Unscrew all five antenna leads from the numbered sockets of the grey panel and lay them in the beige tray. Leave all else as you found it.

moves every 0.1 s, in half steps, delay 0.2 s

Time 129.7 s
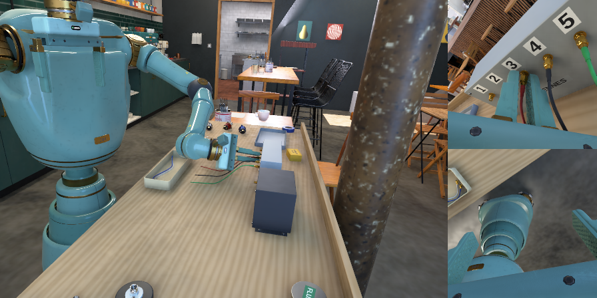C520 R424525399501600500450501414110e364486363 L534583460597519517492587451008e480542516

L500498500476500505500e509490514
L500500500451500508500
L500502500421500514500
L500502500400500519500
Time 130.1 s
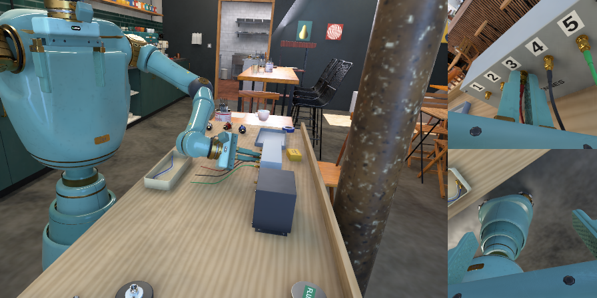C520 R424525399501600500450501414110e364486363 L534583460596523515490580441008e481541517

L500502500391500522500e517494581
L500502500389500521500
L500500498387498521500
L500500498389498523500
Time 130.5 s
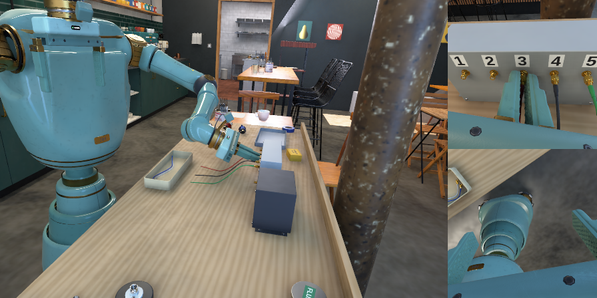C520 R423525400501600500450501414110e364486363 L534583460592538490482517403008e485540531

L500498498389498523500e485526568
L500498498391498522500
L500498498412498518500
L500496500437498515508
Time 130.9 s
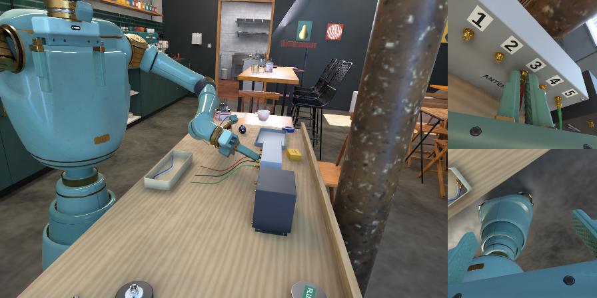C520 R423525400501600500450501414110e364486363 L534583459587529460485437423008e483543548

L500498500467498509500
L500500500489498504500
hold
L500500502504500499500
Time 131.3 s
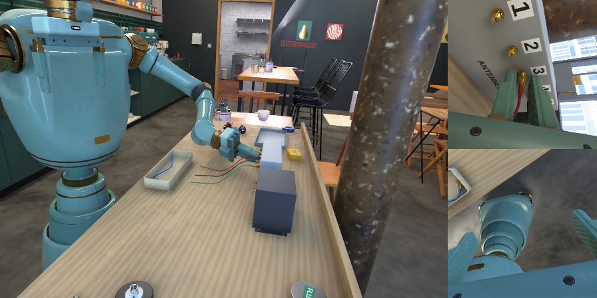C520 R424525399501600500450501414110e364486363 L534582459585518451492412454016e479550554

L500502502524500495500e512484492
L500502502549500490500
L500500502577500486500
L500500502600498481500
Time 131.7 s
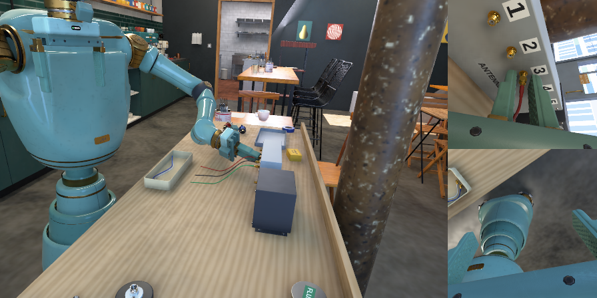C520 R424525399501600500450501414110e364486363 L534582459586521453490418444016e480548554

L500502502611498479500e519468430
L500502502615500480500
L501498504615500480500
L499498504613498479500
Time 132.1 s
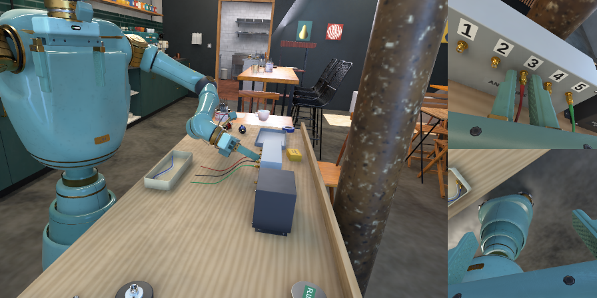C520 R424525399501600500450501414110e364486363 L534583460590537476483479404016e484542544

L499498504611498477500e486498411
L498496502609498478500
L498496502590498482500
L498496502564500487495
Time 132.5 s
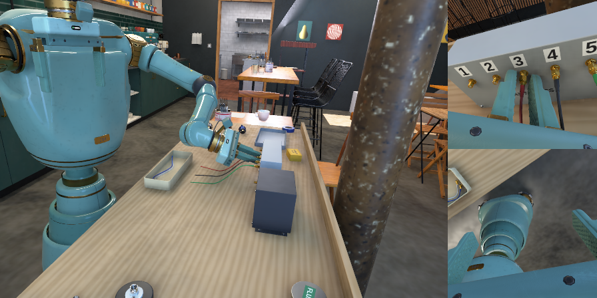C520 R424525399501600500450501414110e364485363 L534583460595531506486560421016e484540526

L500498502534500493500
L500498502511500498497
hold
L498498502498500500497
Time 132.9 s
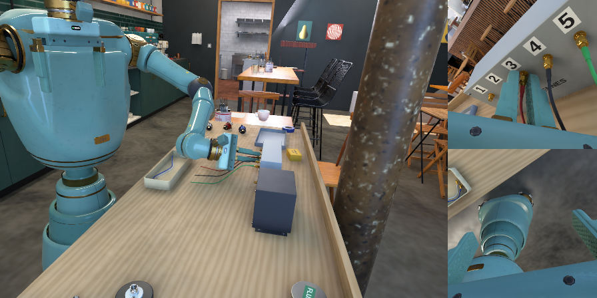C520 R424525399501600500450501414110e364485363 L534583460597519517491587451008e480541516

hold
L498498502496500501500
L498498502476500505500
L498500502451500508500
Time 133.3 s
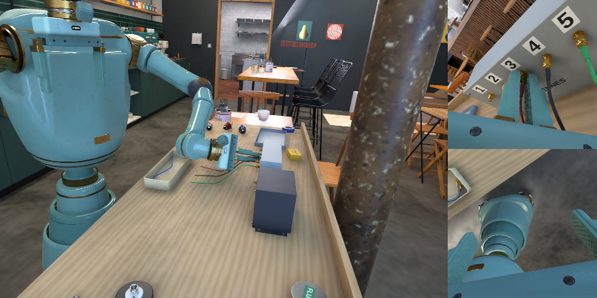C520 R424525399501600500450501414110e364485363 L534583461597520516491586450008e481541517

L498500500421498514500e518492549
L498502500400498519500
L498502500391500522500
L498500500387500523500
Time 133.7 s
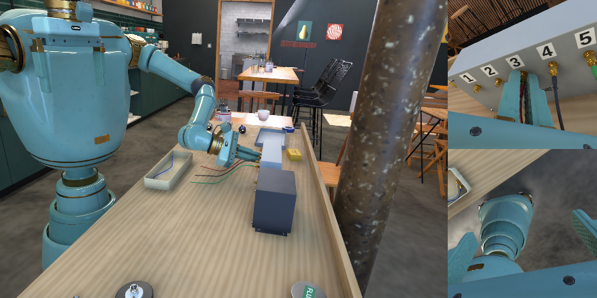C520 R424525399501600500450501414110e364486363 L534583460595532505486557419008e483540523

L498500500387498523500e501510582
L498498500387498523500
L498498500389498523500
L498496500391498524500e478534557
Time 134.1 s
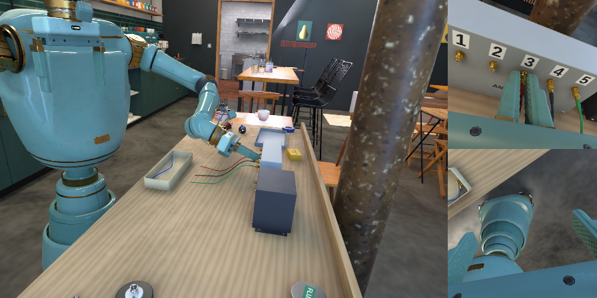C520 R424525400501600500450501414110e364486363 L534583460589537474482475405008e485541540

L498496500410498519500
L500496500435498515508
L500498500468498507500
L500498500489498504500
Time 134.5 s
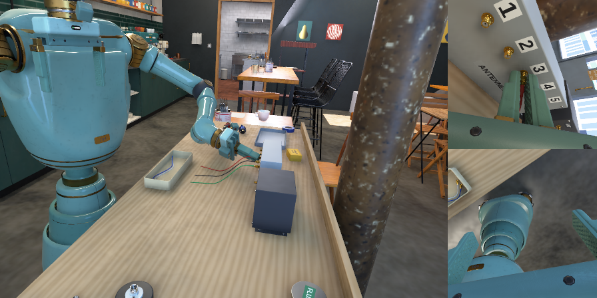C520 R424525399501600500450501414110e364485363 L534582459585521452489417446008e481547553

hold
L498500502504498499500
L498500502524500495500
L500500502547500490500
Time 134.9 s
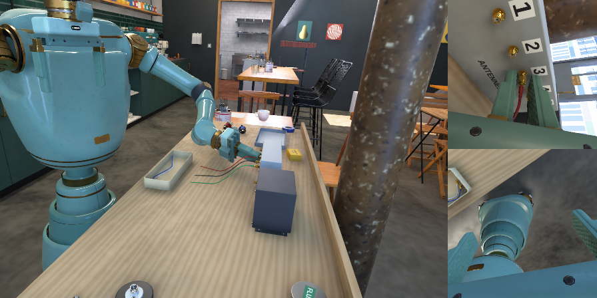C520 R424525399501600500450501414110e364485363 L534582459585518451492412454016e479549554

L502500502577498486500e524464466
L500502502600498481500
L500500502611500479500
L499502504613500479500e514476423
